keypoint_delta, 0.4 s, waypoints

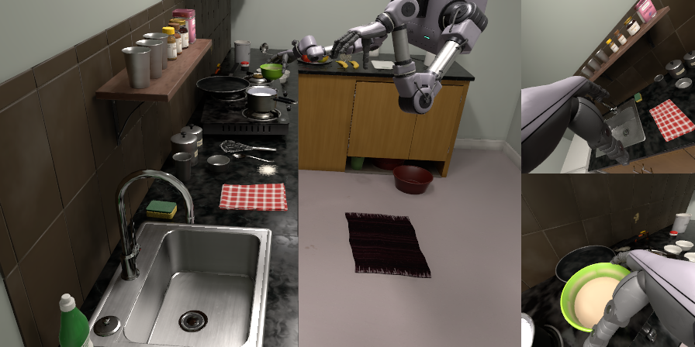R 88 653 2379, -55 75 -38, -57 0 82, 96, tips 14 -27 116, 27 116 117, 5 109 123, -15 98 123, -40 105 101. L 294 363 1452, -29 94 -17, 95 30 10, 96, tips 15 12 123, 26 -105 124, 5 -106 125, -16 -106 122, -40 -102 103. Base. Camera 1762, 1 47 88, 100 -2 0

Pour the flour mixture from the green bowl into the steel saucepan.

R496481449529500493502500472t499522509i499487505m500489501r501486501l500500500 L500500500499500500499500500 B500500500
